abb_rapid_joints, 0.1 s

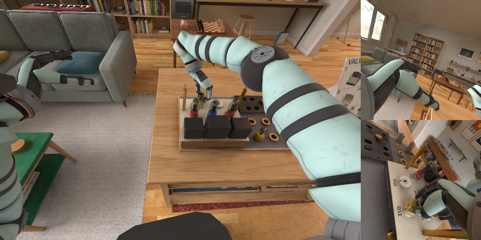R joints 104 29 -107 40 -121 148 -62, 569 -202 114, -1 -1 -100, -87 -49 1, 19, tips 14 21 104, 19 51 104, 3 55 105. L joints 38 32 -1 144 50 -96 123, 491 150 325, 59 -75 -30, -81 -53 -25, 81, tips 13 10 103, 18 -89 104, 3 -89 105. Torso joints 216. Base. Camera 159 -16 511, 60 -14 -78, -19 -98 3
T_ROB_R: MoveAbsJ [103.7,28.7,-107.3,40.2,-121.1,147.7,-62.5], vmax, fine, tool0;
T_ROB_R: g_MoveTo 19.3;
T_ROB_R: Set_thumb [13.8,21.3,104.0];
T_ROB_R: Set_index [19.3,51.1,104.5];
T_ROB_R: Set_middle [3.1,55.2,105.0];
T_ROB_L: MoveAbsJ [38.3,31.8,-1.1,143.9,49.7,-96.0,123.1], vmax, fine, tool0;
T_ROB_L: g_MoveTo 80.6;
T_ROB_L: Set_thumb [12.7,10.3,103.3];
T_ROB_L: Set_index [17.8,-89.0,104.3];
T_ROB_L: Set_middle [3.4,-89.5,105.3];
Set_torso [215.6];
Set_base [0.0,0.0,0.0];

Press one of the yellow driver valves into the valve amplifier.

T_ROB_R: MoveAbsJ [103.8,28.9,-107.1,40.7,-121.1,147.6,-62.1], vmax, fine, tool0;
T_ROB_R: g_MoveTo 4.0;
T_ROB_R: Set_thumb [14.8,36.3,100.0];
T_ROB_R: Set_index [17.8,42.8,101.4];
T_ROB_R: Set_middle [3.2,49.2,103.1];
T_ROB_L: MoveAbsJ [38.1,31.7,-1.1,144.0,49.6,-95.9,123.1], vmax, fine, tool0;
Set_base [0.1,0.0,0.0];
